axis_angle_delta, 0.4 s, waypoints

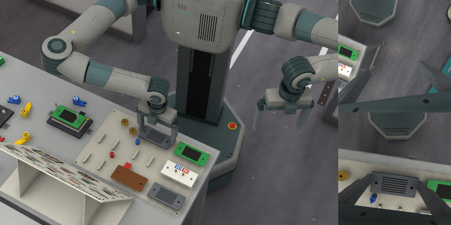R 471 -31 876, 0 0 -100, 17 99 0, 119. L 449 361 1091, 0 0 -100, -39 92 0, 128. Base. Camera 1326 264 2279, -56 -17 -81, -31 95 2

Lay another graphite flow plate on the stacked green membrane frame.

right position: 0.1 -1.3 3.8; gripper: 11.4
left position: 0.0 0.0 0.0
base: 0.0 0.0 0.0
